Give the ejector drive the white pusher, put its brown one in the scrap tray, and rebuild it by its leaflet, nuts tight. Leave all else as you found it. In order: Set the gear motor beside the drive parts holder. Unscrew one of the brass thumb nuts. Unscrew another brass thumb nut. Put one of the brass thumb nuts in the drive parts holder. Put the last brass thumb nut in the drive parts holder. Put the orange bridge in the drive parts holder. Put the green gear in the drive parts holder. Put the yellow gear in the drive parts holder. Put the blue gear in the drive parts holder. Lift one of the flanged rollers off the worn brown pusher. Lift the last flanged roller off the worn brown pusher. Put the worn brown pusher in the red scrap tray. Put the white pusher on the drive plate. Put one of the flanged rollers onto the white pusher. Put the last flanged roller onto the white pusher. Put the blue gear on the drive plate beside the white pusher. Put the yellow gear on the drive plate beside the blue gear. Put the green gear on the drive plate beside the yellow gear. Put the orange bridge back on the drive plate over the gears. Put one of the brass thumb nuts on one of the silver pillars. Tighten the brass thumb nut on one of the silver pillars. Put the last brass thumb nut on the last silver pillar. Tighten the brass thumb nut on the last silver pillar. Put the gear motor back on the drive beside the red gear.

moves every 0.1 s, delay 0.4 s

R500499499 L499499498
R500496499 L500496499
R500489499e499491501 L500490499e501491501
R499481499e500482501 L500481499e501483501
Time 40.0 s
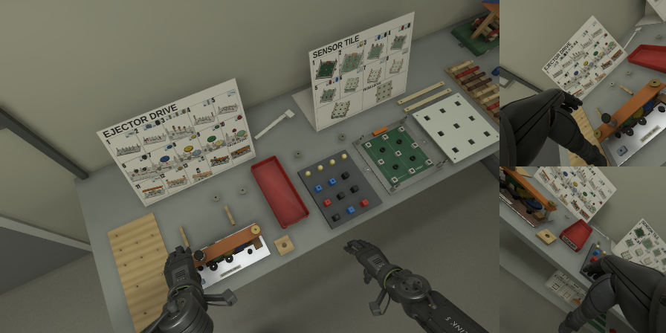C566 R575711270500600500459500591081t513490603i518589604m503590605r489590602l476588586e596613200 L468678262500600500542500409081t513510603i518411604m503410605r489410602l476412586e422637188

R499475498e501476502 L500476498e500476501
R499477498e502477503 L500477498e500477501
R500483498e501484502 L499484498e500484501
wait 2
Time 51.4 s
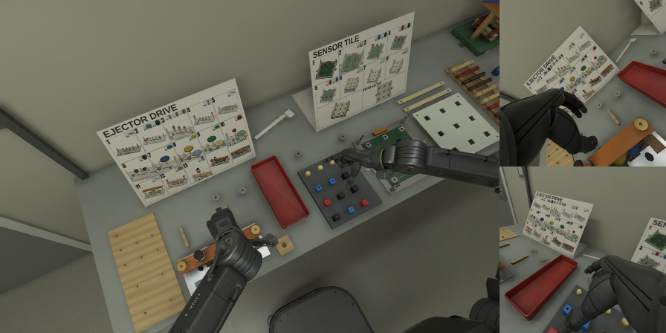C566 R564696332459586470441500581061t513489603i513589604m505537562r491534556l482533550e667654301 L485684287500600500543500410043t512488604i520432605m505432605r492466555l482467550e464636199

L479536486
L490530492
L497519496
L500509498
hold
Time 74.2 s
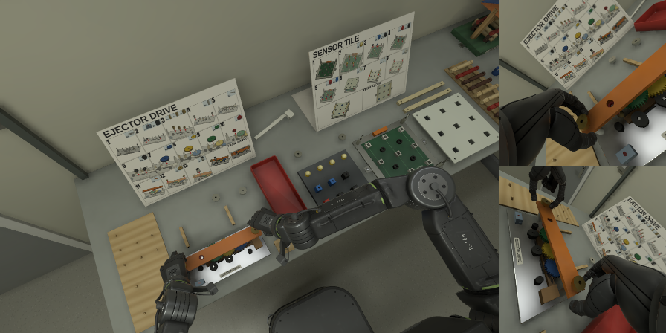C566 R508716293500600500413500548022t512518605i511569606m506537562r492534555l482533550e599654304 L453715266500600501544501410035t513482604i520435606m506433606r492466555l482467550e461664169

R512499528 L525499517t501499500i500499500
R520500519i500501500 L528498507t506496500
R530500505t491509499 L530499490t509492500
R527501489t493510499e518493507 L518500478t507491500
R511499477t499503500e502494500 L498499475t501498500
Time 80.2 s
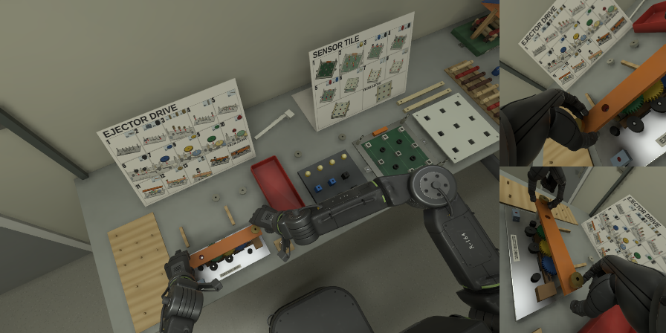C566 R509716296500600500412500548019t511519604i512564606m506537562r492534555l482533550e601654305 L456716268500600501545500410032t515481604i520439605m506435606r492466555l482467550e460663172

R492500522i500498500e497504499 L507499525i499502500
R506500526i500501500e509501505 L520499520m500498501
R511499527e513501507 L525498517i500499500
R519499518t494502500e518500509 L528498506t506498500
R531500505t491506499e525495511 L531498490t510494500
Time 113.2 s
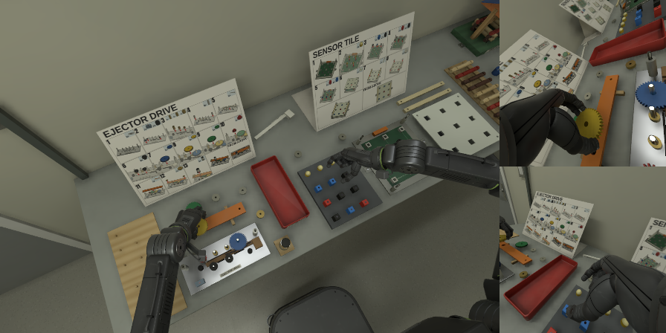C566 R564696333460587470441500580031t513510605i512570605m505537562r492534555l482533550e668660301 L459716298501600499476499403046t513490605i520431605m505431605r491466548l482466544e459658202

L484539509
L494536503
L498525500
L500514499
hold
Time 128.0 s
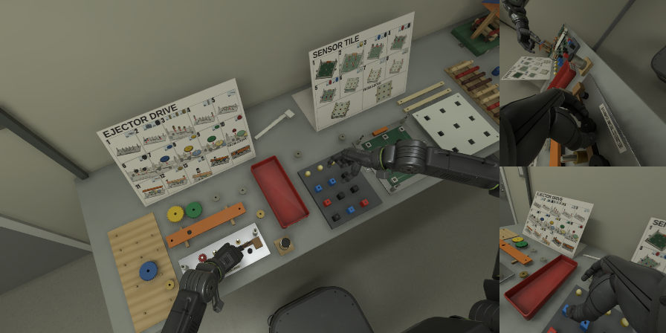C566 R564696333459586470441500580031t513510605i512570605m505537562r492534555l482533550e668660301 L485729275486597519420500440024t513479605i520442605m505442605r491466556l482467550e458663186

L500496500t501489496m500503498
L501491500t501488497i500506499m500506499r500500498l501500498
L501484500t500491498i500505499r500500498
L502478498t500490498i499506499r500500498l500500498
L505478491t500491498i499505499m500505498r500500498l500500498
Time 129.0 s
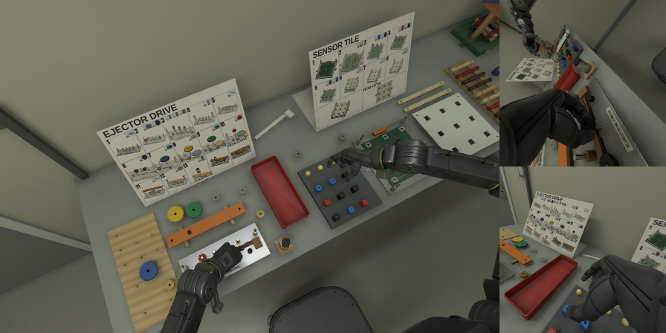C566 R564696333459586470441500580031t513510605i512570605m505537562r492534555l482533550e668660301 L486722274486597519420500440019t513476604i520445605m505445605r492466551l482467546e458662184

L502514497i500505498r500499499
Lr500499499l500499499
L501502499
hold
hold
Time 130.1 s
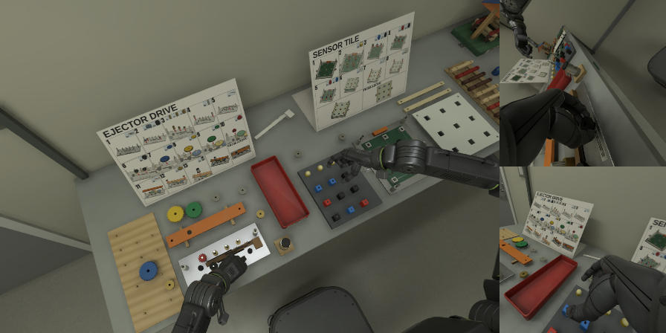C566 R564696333459586470441500580031t513510605i512570605m505537562r492534555l482533550e668660302 L488729268486597519420500440019t513476604i520445605m505445605r492465547l482465543e458665179

Lt500506500i500495500m500495500r500500502l500501503
Lr500501503
Lr500502504l501501505
Lr500501505
L498494499i500499500l500500503
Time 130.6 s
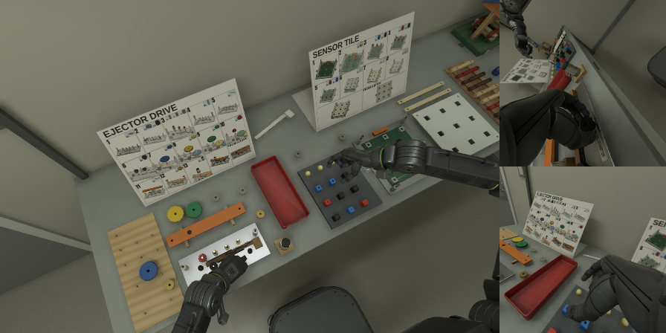C566 R564696333459586470441500580031t513510605i512570605m505537562r492534555l482533550e668660302 L488729268486597519420500440026t513480605i520442605m505441605r492465547l482465543e458665179

L493484500r500499503
L481480500r500500502l500500501
L468482501l500500501e502494495
L462490501l501501501
L464497502
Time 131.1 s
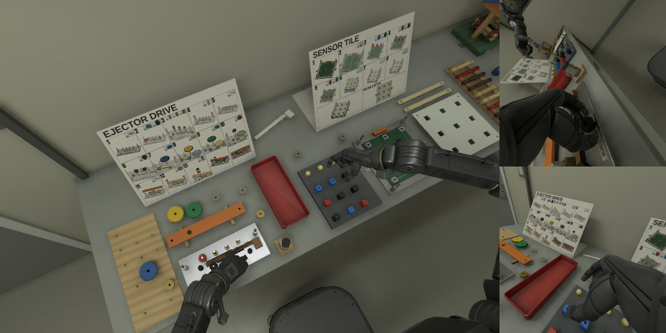C566 R564696333459586470441500580031t513510605i512570605m505537562r492534555l482533550e668660302 L488728268486597519420500440034t513484605i520438605m505438605r492466554l482467548e458665179

L474502501
hold
hold
hold
hold
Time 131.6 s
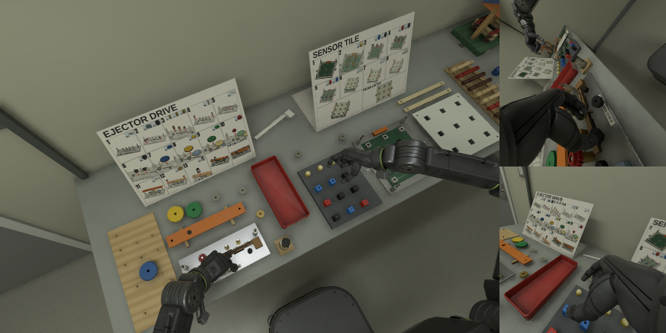C566 R564696333459586470441500580031t513510605i512570605m505537562r492534555l482533550e668660302 L476723269486597519420500440034t513484605i520437605m505438605r492466555l482467550e459663177

L500505500501500500500
L500511500
L500514500
L501512499500499500500
L501508499
hold
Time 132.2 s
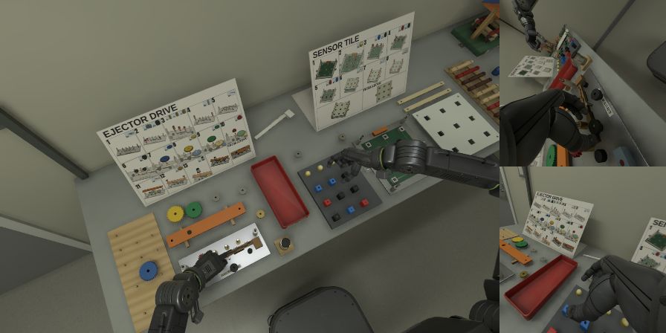C566 R564696333459586470441500580031t513510605i512570605m505537562r492534555l482533550e668660301 L473724270486597519420500440034t513484605i520437605m505438605r492466555l483467550e459663177

hold
hold
hold
Lt500494500i500505500m500505500
Lt500489500i500510500m500511500
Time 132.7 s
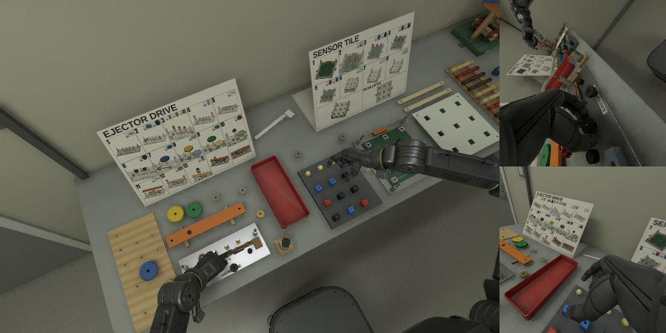C566 R564696333459586470441500580031t513510605i512570605m505537562r492534555l482533550e668660302 L473729270486597520420500440034t513484605i520437605m505438605r492466555l483467550e458664178

Lt500488500i500511500m500512500
Lt500496500i500504500m500503500
Lt500495498i499499499m500499499
Lt501490497i499501499m500501498r500500498l500500498
Lt501489496i499503499m500503498
Lt501492498r500500497
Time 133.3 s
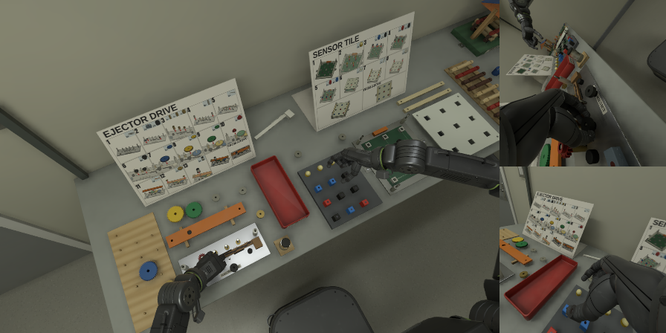C566 R564696333459586470441500580031t513510605i512570605m505537562r492534555l482533550e668660302 L473729270486597520420500440019t513477605i521446606m505446606r492466555l483467550e458664178

L501497500m500504499l501500498
L501493500r500500498
L501487500r500500498l501500498
L501481499r500500498l500500498
L504478495
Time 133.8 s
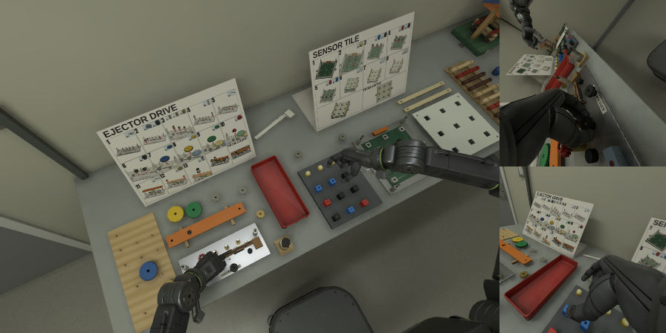C566 R564696333460586470441500580031t513510605i512570605m505537562r492534555l482533550e668660302 L473729269486597520420500440019t513476604i520444605m505445605r492466553l482467548e458664178

L507479487t500493498r500500498
L510490481
L511508480
L509520484r499499499l500499499
L506523490
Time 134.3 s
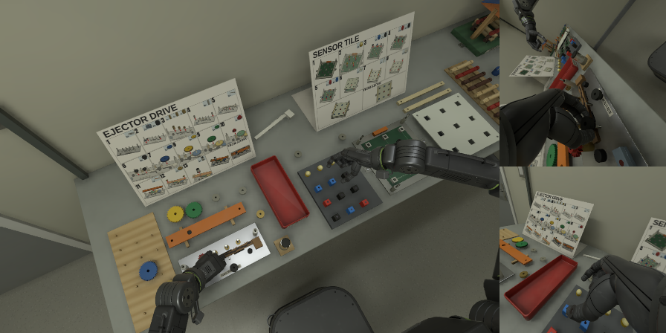C566 R564696333459586470441500580031t513510605i512570605m505537562r492534555l482533550e668660301 L474722268486597520420500440019t513476604i520444605m505445605r492467550l483467545e459664175

L503518495
L501510498r500499499l500499499
hold
hold
hold
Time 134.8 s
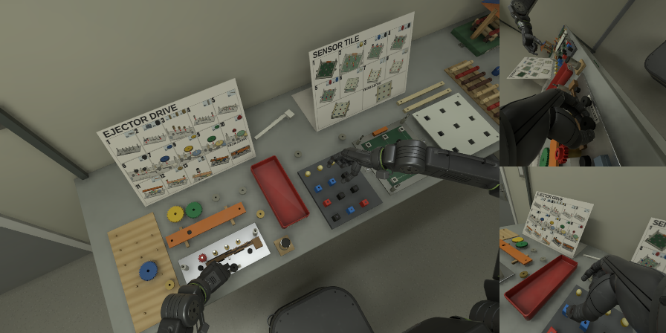C566 R564696333459586470441500580031t513510605i512570605m505537562r492534555l482533550e668660302 L477727263486597520420500440019t513476604i520444605m505445605r492466549l482466544e460666171

Lt500495499m500503499r500499500
Lt500498500i500501500m500501500
Lt500501500i500499500m500499500r500501500
Lt500501500i500498500m500498500r500501500
Lt500502500i500498500m500498500
Lt500502500i500497500m500497500
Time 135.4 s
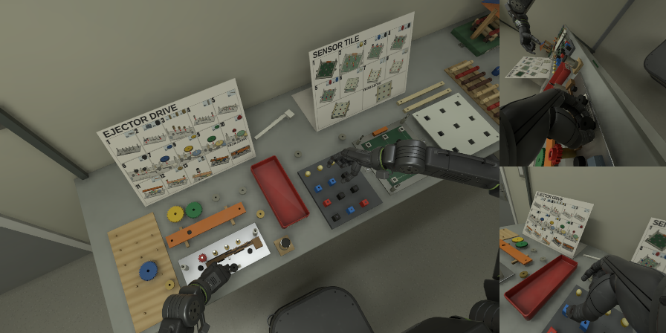C566 R564696333459586470441500580031t513510605i512570605m505537562r492534555l482533550e668660302 L477729263486597520420500440019t513476604i520444605m505445605r492465548l482466543e460666171

Lt500506500i500495500m500495500r500500501l500500501
Li500495500m500495500r500501502l501502502
Lm500496500r500501505l500501504
Lt500502500r500500504
L501497499r500500503l500500502
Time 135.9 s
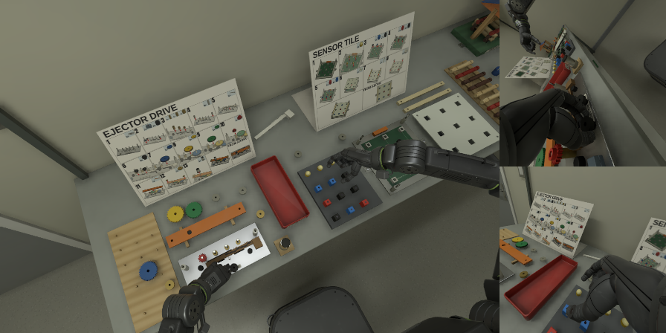C566 R564696333459586470441500580031t513510605i512570605m505537562r492534555l482533550e668660302 L477729263486597520420500440024t513479604i520442605m505442605r492466548l482466543e460666171

L501486499r500500502l500500501
L503473501l500500501
L511461508501502501500r500500502l500500501
L522458517503504502500l500500501
L537467528504506503500l500500501e494486528
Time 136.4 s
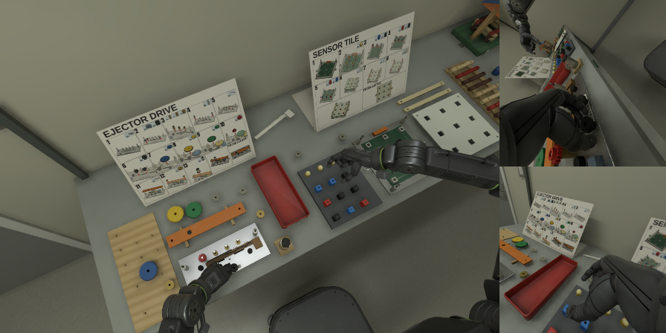C566 R564696333459586470441500580031t513510605i512570605m505537562r492534555l482533550e668660302 L477729263486597519420500440034t512484604i520437605m505437605r492466553l482467547e460666171

L548481537505508503500r500500501l500500501e492483543
L555491543506509504500l501500502e493479554
L557497544507510504500
L553507540507509503500
L545517534506507503500
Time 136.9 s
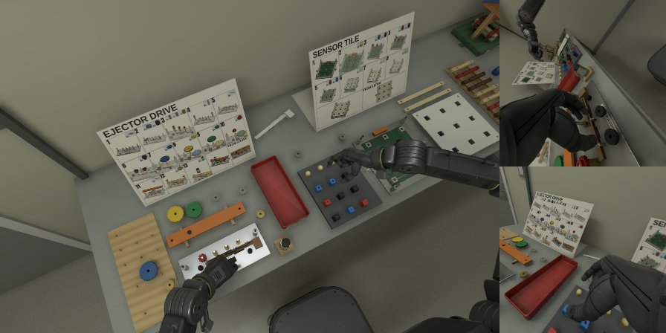C566 R564696333459586470441500580031t513510605i512570605m505537562r492534555l482533550e668660302 L484715269484596523418500443035t512484604i520437605m505437605r492466555l482467549e459662177

L530525522504505501500
L517526511
L507519503
hold
hold
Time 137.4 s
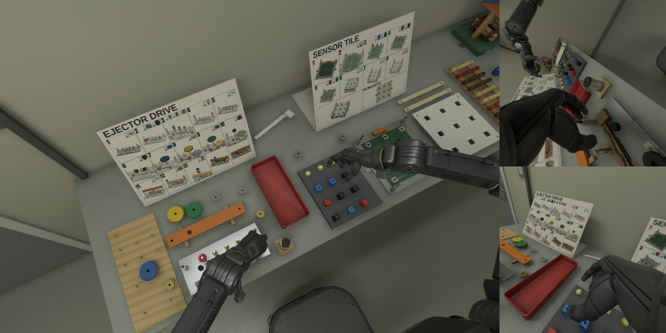C566 R564696333459586470441500580031t513510605i512570605m505537562r492534555l482533550e668660301 L505717285483593532412500453035t512484604i520437605m505437605r492467556l482467550e459657199

hold
L500500499
hold
L500503499
L501509499500500501500
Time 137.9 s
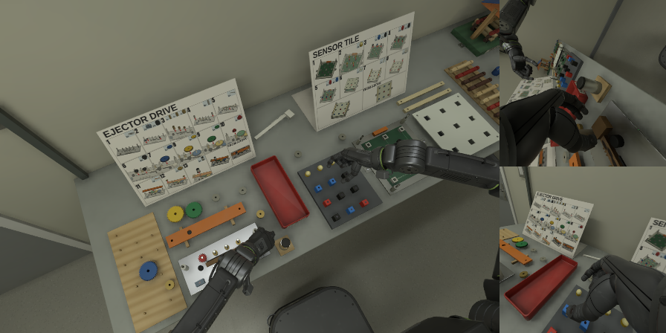C566 R564696333459586470441500580031t513510605i512570605m505537562r492534555l482533550e668660301 L507723287483593534411501455035t512484604i520437605m505437605r492467556l482467550e459659202

L502515499
L502518499e501503508
L502516498
L503512498
L503507498
hold
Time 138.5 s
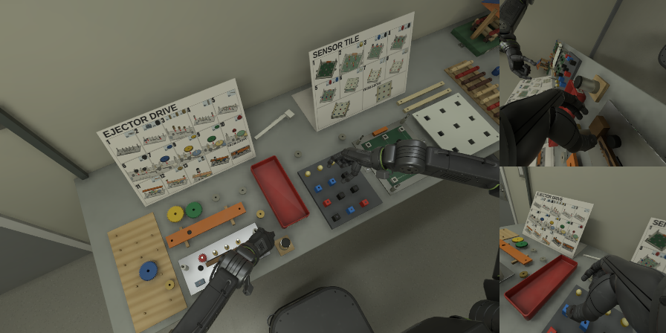C566 R564696333459586470441500580031t513510605i512570605m505537562r492534555l482533550e668660301 L507725287483593534411500455035t512484604i520437605m505437605r492467556l482467550e459660203

Lt501500500
hold
Lt502500500
Lt503499500
Lt502497500i500502500m500502500
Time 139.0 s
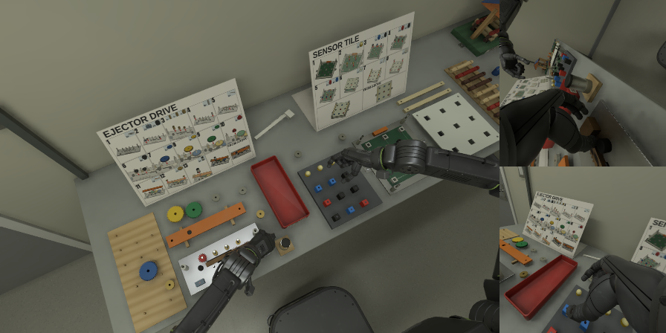C566 R564696333459586470441500580031t513510605i512570605m505537562r492534555l482533550e668660301 L508729287483592534411500455035t511485604i520437605m505437605r492467556l482467550e459660204

Lt502492500i500508500m500508500
Lt502488500i500511500m500511500
Lt502497500i499500500m500500499l500500499
Lt501491498i499503499m500502499r500499498l500500498
Lt501485496i499505498m500505498r500500497
Lt502483495i499508498m500508498l500500498
L501497499i499509498m500508498r500500498l500500498
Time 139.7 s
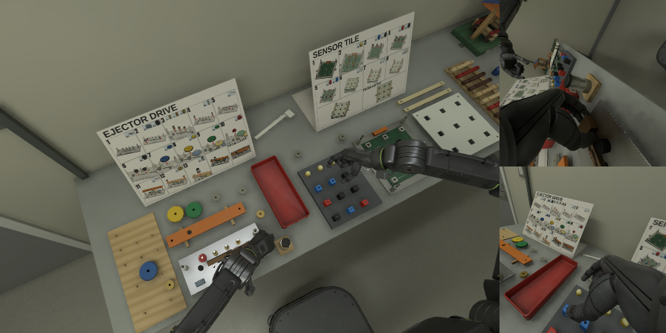C566 R564696333459586470441500580031t513510605i512570605m505537562r492534555l482533550e668660301 L508730287483593534411500455022t512479605i520444606m505444605r492467556l482467550e459661204

L501495500i499509498m500509497r500500498
L506489502t502485496r500500498l501500498
L510483504t501484495r500500498
L510472504
L507461503r500500498l500500498
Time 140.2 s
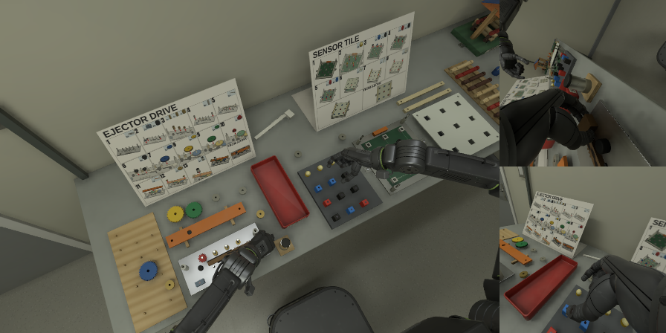C566 R564696333459586470441500580031t513510605i512570605m505537562r492534555l482533550e668660301 L508730287483593534411500455020t513477604i520444605m506444605r492466552l482467547e459661204

L503451504500499500500
L502448506500497500500e503478499
L502460512500490500500r499499498l500499499e505478508
L504477519500484500500e507480518
L504491525500478500500
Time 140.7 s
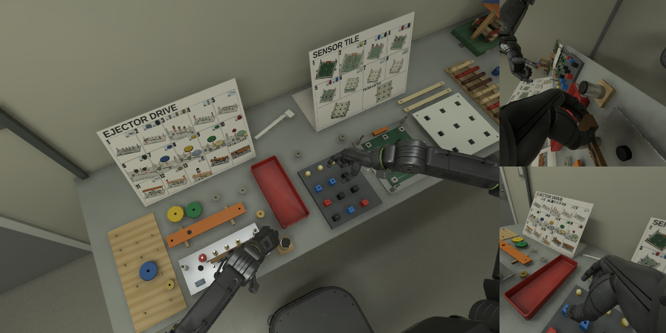C566 R564696333459586470441500580031t513510605i512570605m505537562r492534555l482533550e668660301 L511720289483593534411500455020t513477604i520444605m506444605r492467550l483467545e459658205

L504497529500476500500
L504499531501475500500r500499499l500499499
L505500531501476500500
L505500531501475500500
L505500531501475501500
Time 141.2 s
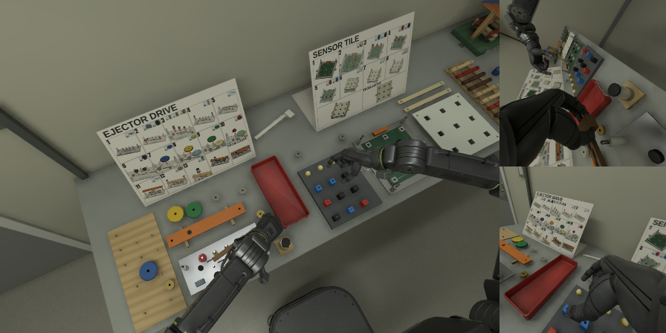C566 R564696333459586470441500580031t513510605i512570605m505537562r492534555l482533550e668660301 L512708295477593529421499439020t513477604i520444605m506444605r491466548l482466544e461650208

L505500532501475501500
L504500532501475501500e521499538
L504500532501476500500e524499538
L503500531501475500500e526498537
L504500531501475500500
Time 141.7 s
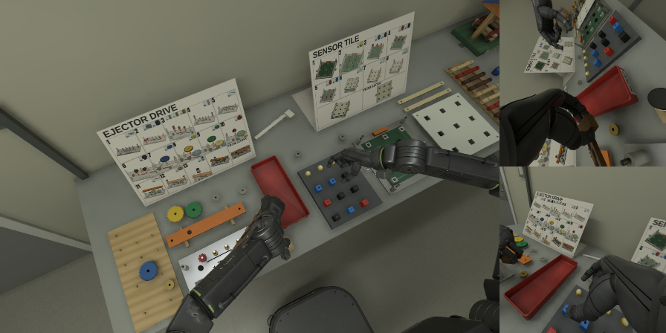C566 R564696333459586470441500580031t513510605i512570605m505537562r492534555l482533550e668660301 L513708308468593519446499416020t513477604i520444605m506444605r492465547l482465543e467648222

L504500531501475501500
L504500531501476501500
L503501531501476501500
L503500531501476500500
L503500531501475500500
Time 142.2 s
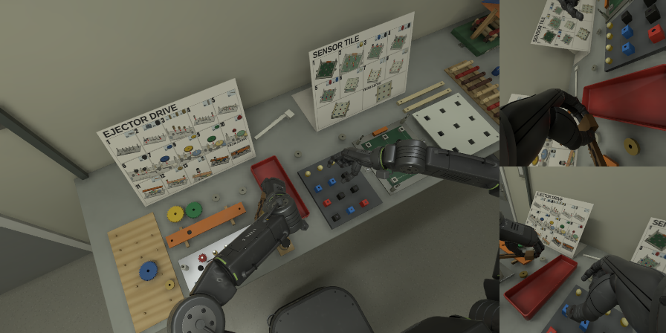C566 R564696333459586470441500580031t513510605i512570605m505537562r492534555l482533550e668660301 L515709322463593507481500402020t513477604i520444605m506444605r492465547l482465543e479648240

L503501530501475500500
L503501529500475501500e545511531
L503502524500475501500e546508527
L502504520500477501500e545509524
L502513519501482500500e539519520
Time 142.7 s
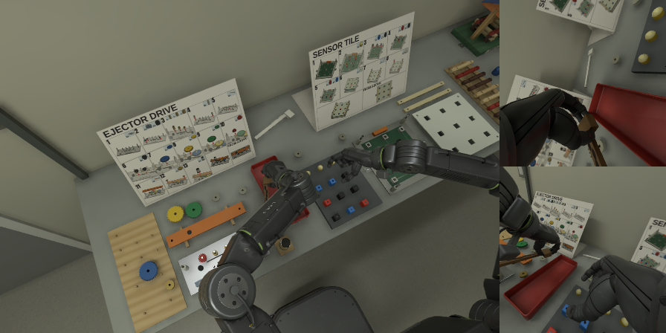C566 R565696333459586470441500580031t513510605i512570605m505537562r492534555l482533550e668660301 L516709333463593495512500401020t513477604i520444605m506444605r492465547l482465543e490650251

L501524518501488500500e532533517
L501529514e522536511
L500528507e513534508
L500519501
L499510498
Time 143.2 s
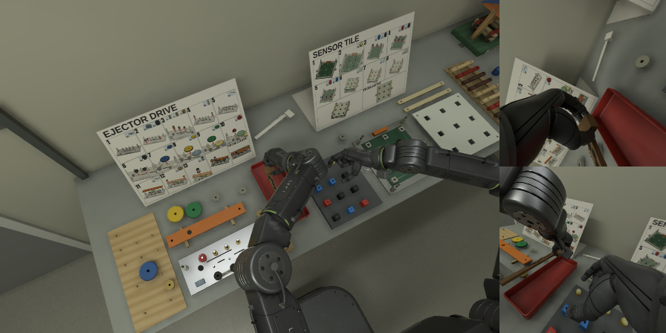C566 R565696333459586470441500580031t513510605i512570605m505537562r492534555l482533550e668660301 L517711343466593484542500409020t513477604i520444605m506444605r492465547l482465543e507654261

hold
L499501498
hold
hold
hold
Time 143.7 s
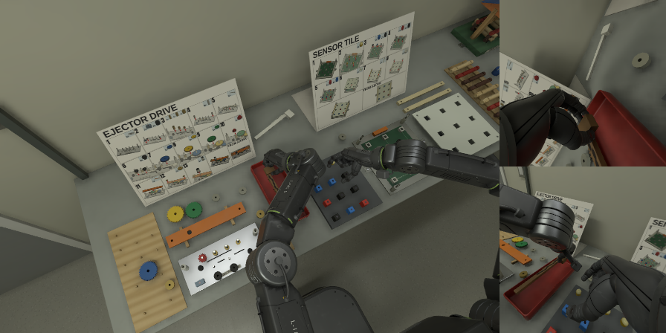C566 R565696333459586470441500580031t513510605i512570605m505537562r492534555l482533550e668660301 L518720346466593483545500411020t513477604i520444605m506444605r492465547l482465543e512664264

hold
L499499497
hold
hold
L499499498
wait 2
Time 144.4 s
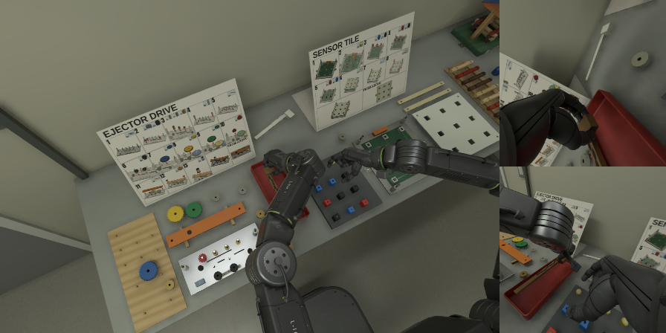C566 R565696333459586470441500580031t513510605i512570605m505537562r492534555l482533550e668660301 L517720346466593483545500411020t513477604i520444605m506444605r492465547l482465543e512665264

Re499500501 L500513499e503514501
L500525499e506523502
L500532498e505529500
L500529498e505527499
L500519498
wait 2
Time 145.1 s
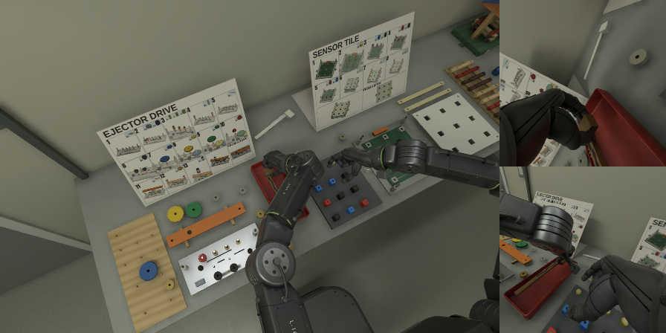C566 R565696333459586470441500580031t513510605i512570605m505537562r492534555l482533550e668660301 L517725346467593483545500411020t513477604i520444605m506444605r492465547l482465543e512670264

hold
hold
Lt501488497i499506499m499507498r500499500
Lt500496499i500502499m500502499
Lt500501500i500499500m500499500r500501500
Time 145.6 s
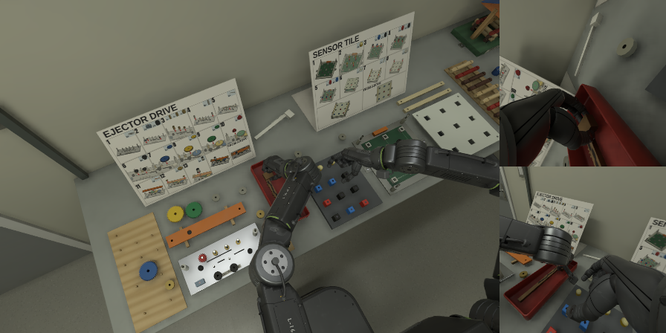C566 R565696333459586470441500580031t513510605i512570605m505537562r492534555l482533550e668660301 L517731346466593483545500411020t513477604i520444605m506444605r492465547l482465543e513674263

Lt500501500i500499500r500501500
Lt500502500i500498500m500498500
Lt500502500i500498500m500498500
Lt500506500i500494500m500494500r500500501l500501501
Lt500507500i500493500m500493500r500500503
Lr500499504l500502504
Lr500501505
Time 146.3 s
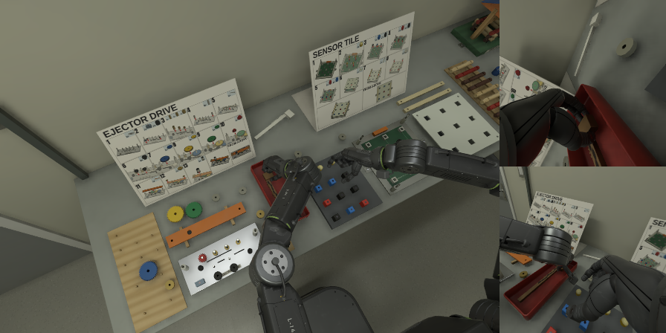C566 R565696333459586470441500580031t513510605i512570605m505537562r492534555l482533550e668660301 L517731346466593483545500411024t513479604i520443605m506442605r492465547l482465543e513674263

Lr500501503
Lr500500502l501501502
L499498498r500500502l501501502
L499487498
L499472498r500500502l500500501
